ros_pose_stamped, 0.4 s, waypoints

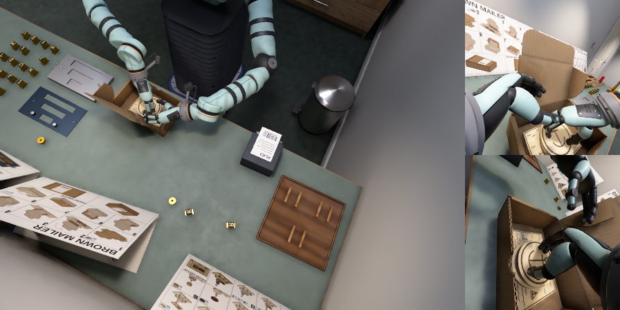R 593 80 40, 0 0 -100, 75 66 0, 39, tips 13 13 104, 18 64 105, 4 66 105. L 637 133 130, -22 -88 -42, -97 24 -1, 49, tips 13 -9 105, 18 -70 105, 3 -70 105. Base. Camera 990 531 1022, -34 -9 -93, -44 89 8
right_pose: {position: {x: 0.5928, y: 0.0800, z: 0.0405}, orientation: {x: 0.411, y: 0.912, z: -0.001, w: 0.001}}
right_gripper: {position: 0.0392}
right_thumb: {thumb_x: 0.0128, thumb_y: 0.0134, thumb_z: 0.1043}
right_index: {index_x: 0.0179, index_y: 0.0645, index_z: 0.1049}
right_middle: {middle_x: 0.0040, middle_y: 0.0659, middle_z: 0.1048}
left_pose: {position: {x: 0.6372, y: 0.1330, z: 0.1300}, orientation: {x: 0.519, y: -0.665, z: 0.333, w: 0.421}}
left_gripper: {position: 0.0486}
left_thumb: {thumb_x: 0.0131, thumb_y: -0.0087, thumb_z: 0.1050}
left_index: {index_x: 0.0177, index_y: -0.0696, index_z: 0.1053}
left_middle: {middle_x: 0.0034, middle_y: -0.0700, middle_z: 0.1051}
base: {forward: 0.0000, left: 0.0000, turn_left: 0.000}

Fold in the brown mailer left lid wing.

right_pose: {position: {x: 0.5933, y: 0.0789, z: 0.0287}, orientation: {x: 0.413, y: 0.911, z: 0.001, w: 0.001}}
right_gripper: {position: 0.0395}
right_thumb: {thumb_x: 0.0153, thumb_y: 0.0132, thumb_z: 0.1050}
right_index: {index_x: 0.0178, index_y: 0.0650, index_z: 0.1047}
right_middle: {middle_x: 0.0035, middle_y: 0.0662, middle_z: 0.1055}
left_pose: {position: {x: 0.6084, y: 0.1503, z: 0.1270}, orientation: {x: 0.518, y: -0.665, z: 0.332, w: 0.423}}
left_gripper: {position: 0.0494}
left_thumb: {thumb_x: 0.0131, thumb_y: -0.0086, thumb_z: 0.1050}
left_index: {index_x: 0.0175, index_y: -0.0689, index_z: 0.1060}
left_middle: {middle_x: 0.0036, middle_y: -0.0726, middle_z: 0.1050}
base: {forward: -0.0001, left: -0.0001, turn_left: 0.000}
